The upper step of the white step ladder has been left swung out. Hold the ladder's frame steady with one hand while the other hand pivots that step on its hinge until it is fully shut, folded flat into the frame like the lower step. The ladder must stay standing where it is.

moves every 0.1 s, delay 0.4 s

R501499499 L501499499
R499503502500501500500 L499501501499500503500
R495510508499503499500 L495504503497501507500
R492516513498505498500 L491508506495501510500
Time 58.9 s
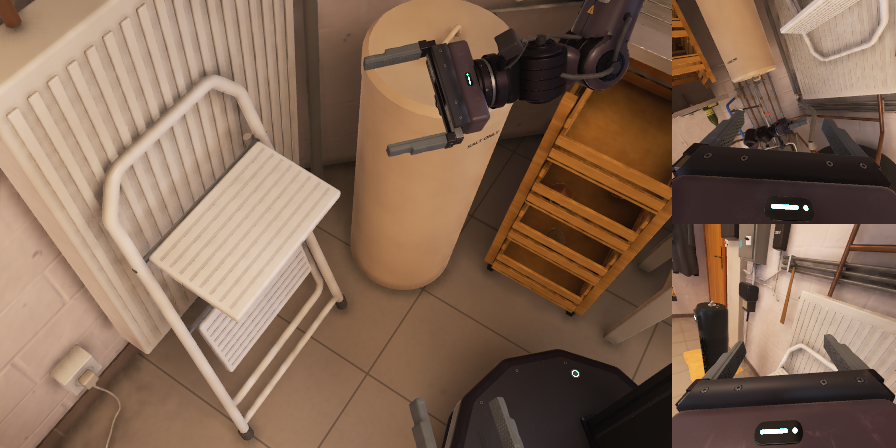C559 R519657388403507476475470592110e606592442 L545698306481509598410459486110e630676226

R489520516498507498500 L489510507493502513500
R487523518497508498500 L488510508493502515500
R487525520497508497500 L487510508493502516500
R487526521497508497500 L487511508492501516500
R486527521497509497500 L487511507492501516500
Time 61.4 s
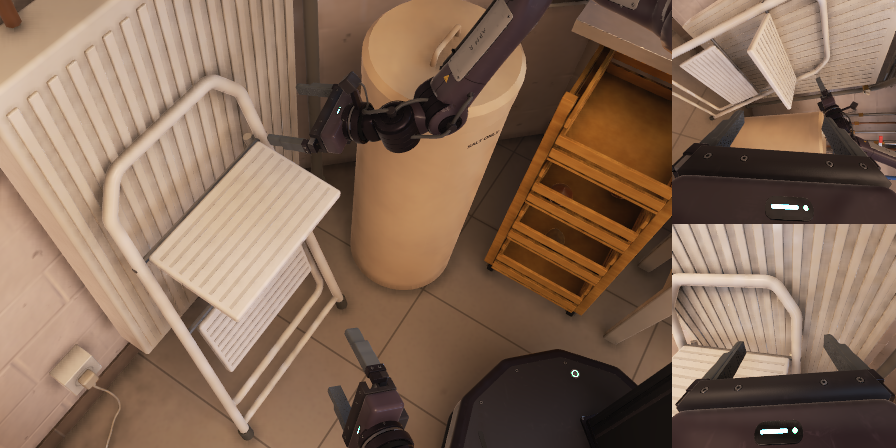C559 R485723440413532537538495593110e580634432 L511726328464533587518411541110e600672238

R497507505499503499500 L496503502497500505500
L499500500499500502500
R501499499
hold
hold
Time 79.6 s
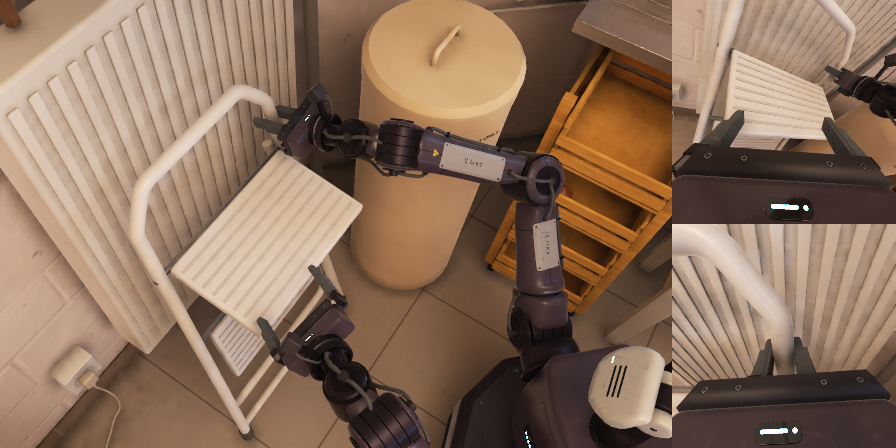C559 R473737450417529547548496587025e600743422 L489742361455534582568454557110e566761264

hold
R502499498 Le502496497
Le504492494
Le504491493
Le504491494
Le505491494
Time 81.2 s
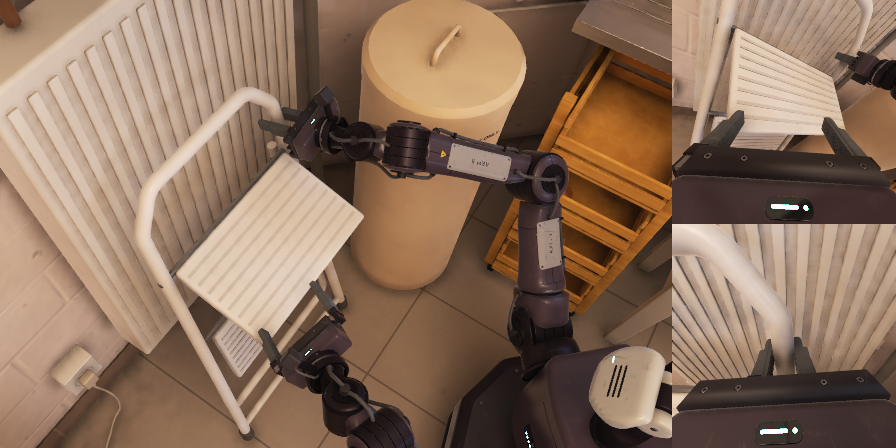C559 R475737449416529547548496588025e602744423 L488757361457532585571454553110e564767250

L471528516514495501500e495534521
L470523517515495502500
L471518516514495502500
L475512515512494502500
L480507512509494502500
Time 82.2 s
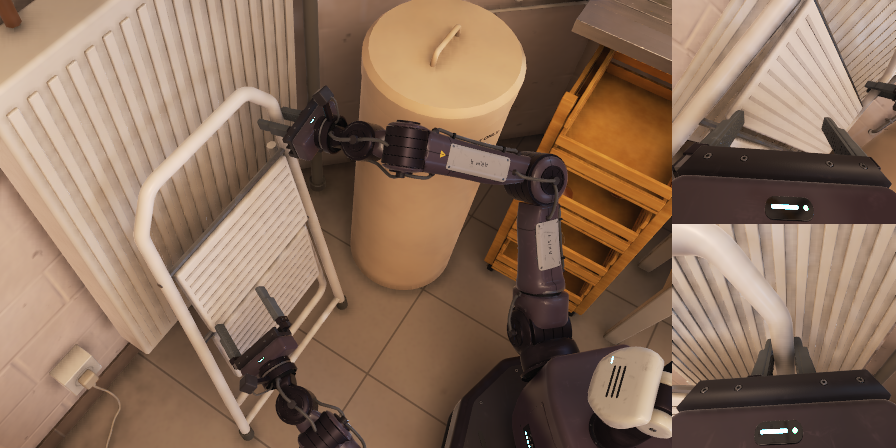C559 R474737449417529547548496588025e602744423 L462788375445493583567437539110e559801268

hold
R494501502500500499500 L506500492
R485504508499500498500 L514500483
R480505512498500497500 L520499476
R480506512498500497500 L525499473e502512456
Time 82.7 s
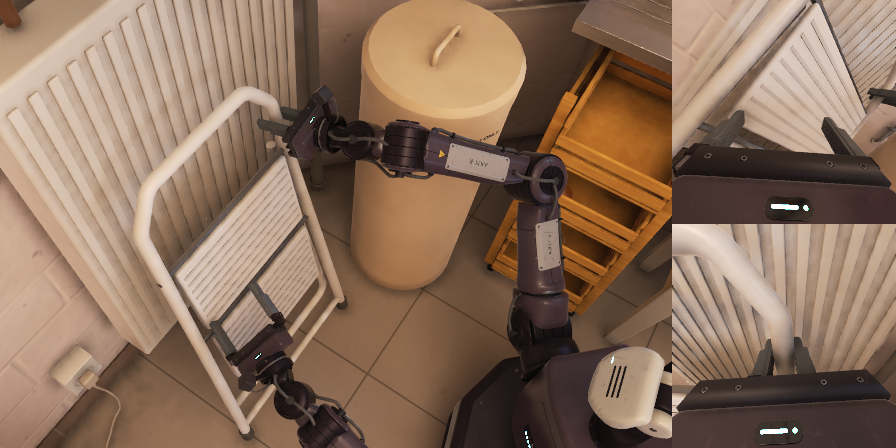C559 R474737450417529547548496588025e601744422 L460789377442489581567436539109e559802272

R483505510499500497500 L524499474e504509461
R487504508499500498500 L522499477e505508468
R491502505 L518499481e505506475
R495501503500500499520 L513499485
R499499500 L508499492
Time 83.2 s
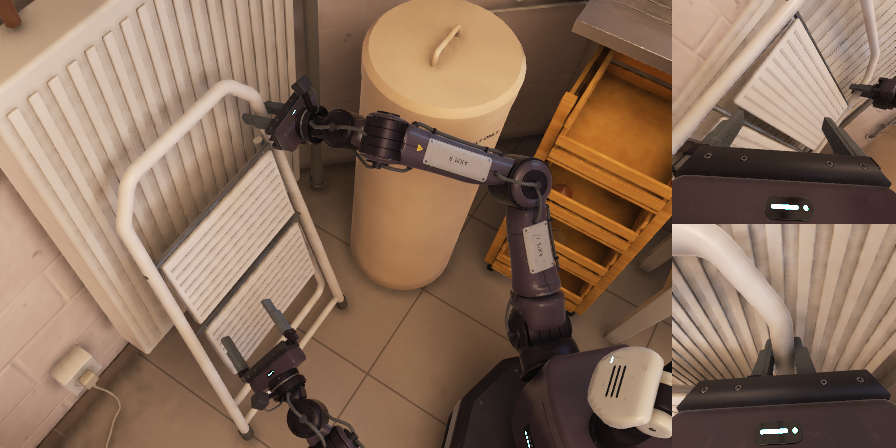C559 R466740455418535546547496588025e592742419 L468789367442488581566436538110e559808255

L503498497
hold
hold
hold
R502498500500500500540
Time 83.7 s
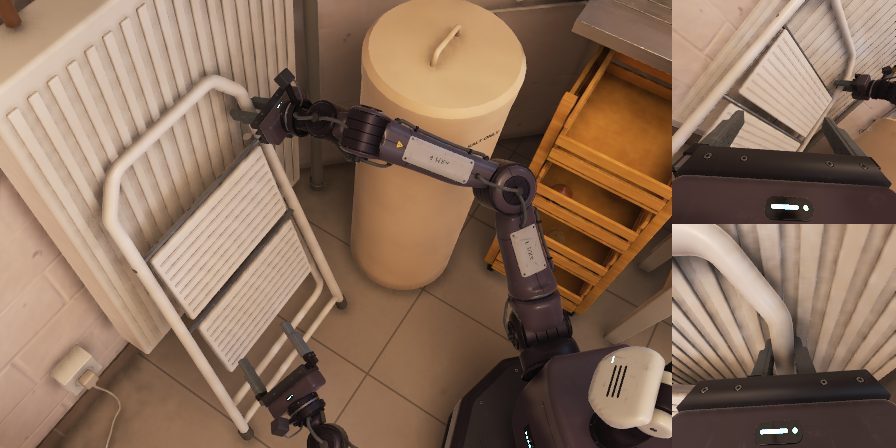C559 R460742459419538545547497588025e586742416 L476790358443488581567436538110e561811242

R510495495500500500540 L501499500
R520490490500501501540 L501499499
R530485485500501501537
R535483481500500500500
R535483481
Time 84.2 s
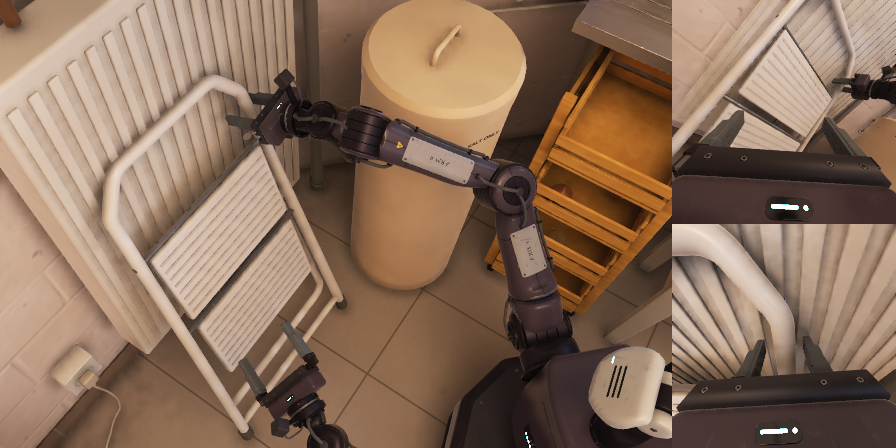C559 R460742458419538545547496588059e586742416 L476789358443488581567436538110e561811242

R532485483
R527488486
R521490488
R511494493
R504497498
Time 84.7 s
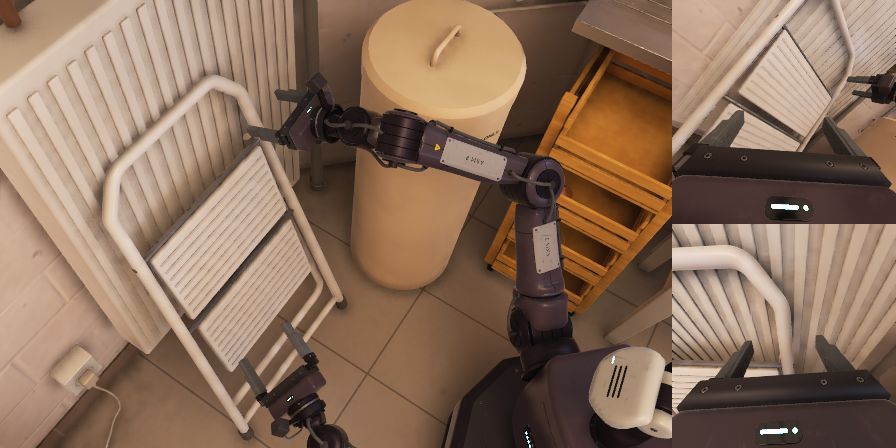C559 R476734450419537545548497588094e600740419 L476789358443488581567436538110e561811242

hold
hold
L501499500
hold
hold
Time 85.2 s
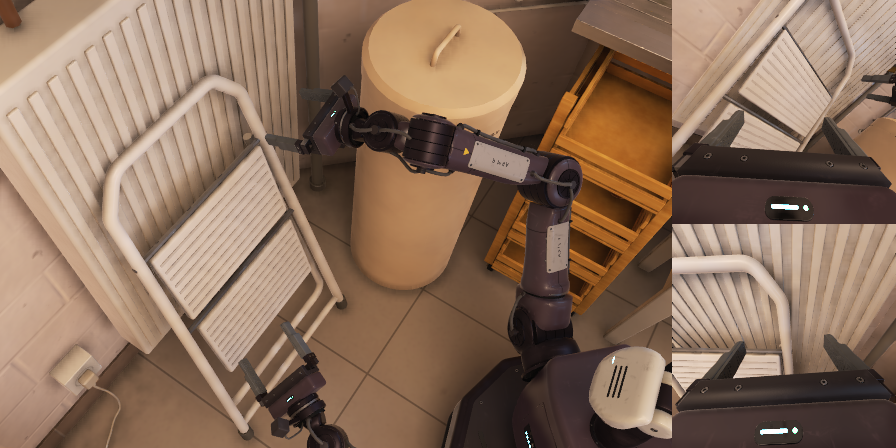C559 R485730445419537545548497588110e606739419 L476789358443488581567436538110e561811242

hold
hold
hold
hold
hold
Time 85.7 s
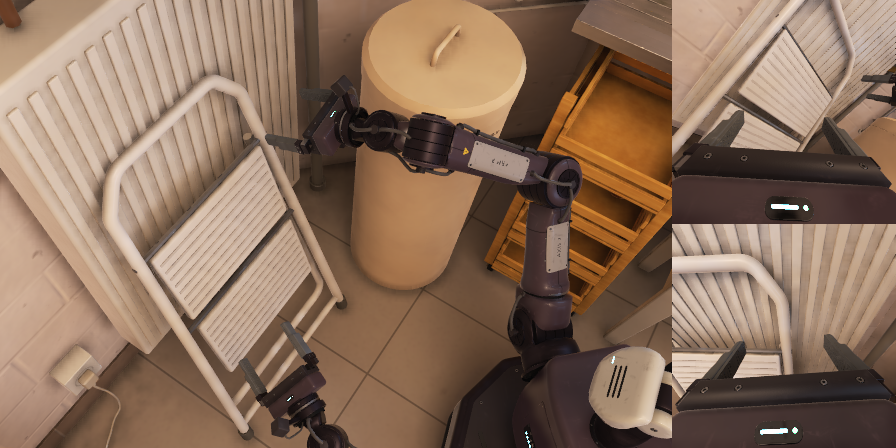C559 R484731445419537545548497588110e606739419 L476789358443488581567436538110e561811242

hold
hold
hold
hold
hold
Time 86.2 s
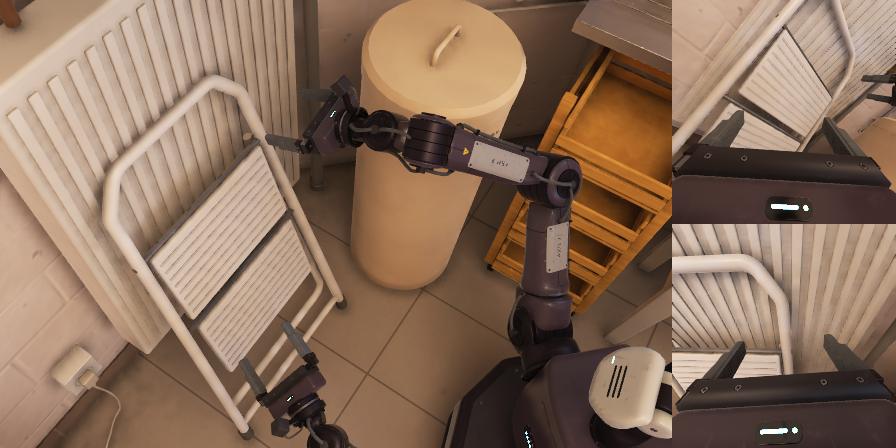C559 R484731445419537545548497588110e606739419 L476789358443488581567436538110e561811242

done
